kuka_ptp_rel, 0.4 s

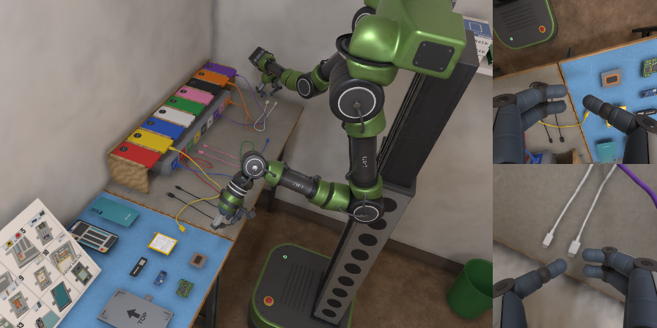R joints 32 26 64 -41 -101 -71, 486 -563 46, 1 -7 -100, 80 60 -3, 18, tips 0 -18 130, 12 17 131, -12 17 131. L joints 12 -26 133 -33 -81 -123, 328 330 122, 8 1 -100, 34 94 3, 18, tips 0 18 129, 12 -17 131, -12 -17 131. Torso joints 749. Base. Camera 83 1015 1063, 21 -70 -68, -93 -36 9

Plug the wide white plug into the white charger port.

R: PTP_REL {A1 -0.14, A2 0.69, A3 -3.62, A4 0.02, A5 2.14, A6 2.07}
R: GRIP(18.1)
L: GRIP(18.3)
